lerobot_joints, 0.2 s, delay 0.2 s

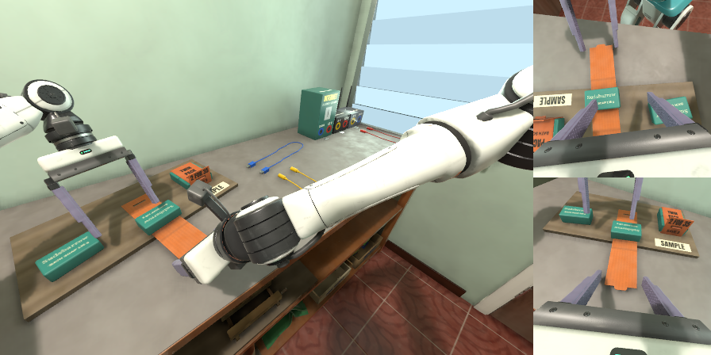R joints 112 11 -111 118 -125 45 -103, 417 136 33, 43 55 -72, 79 -62 0, 94. L joints 91 51 -77 68 111 -110 -101, 483 314 72, -25 -35 -90, -82 58 0, 116. Torso joints 204. Base. Camera 158 -2 392, 83 -2 -56, -2 -100 0
{"right_j1.pos": 111.8, "right_j2.pos": 10.7, "right_j3.pos": -110.7, "right_j4.pos": 118.0, "right_j5.pos": -125.2, "right_j6.pos": 44.9, "right_j7.pos": -102.6, "right_grip.pos": 74, "left_j1.pos": 91.3, "left_j2.pos": 50.8, "left_j3.pos": -76.8, "left_j4.pos": 68.0, "left_j5.pos": 110.9, "left_j6.pos": -110.0, "left_j7.pos": -101.3, "left_grip.pos": 90, "t1.pos": 204.2, "forward.pos": 0.0, "left.pos": 0.0, "turn_left.pos": 0.0}

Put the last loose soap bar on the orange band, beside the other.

{"right_j1.pos": 115.3, "right_j2.pos": 5.3, "right_j3.pos": -104.7, "right_j4.pos": 103.6, "right_j5.pos": -88.3, "right_j6.pos": 54.0, "right_j7.pos": -131.3, "right_grip.pos": 74, "left_j1.pos": 91.4, "left_j2.pos": 67.2, "left_j3.pos": -75.9, "left_j4.pos": 84.8, "left_j5.pos": 107.1, "left_j6.pos": -109.4, "left_j7.pos": -100.3, "left_grip.pos": 90, "t1.pos": 202.4, "forward.pos": 0.0, "left.pos": 0.0, "turn_left.pos": 0.0}
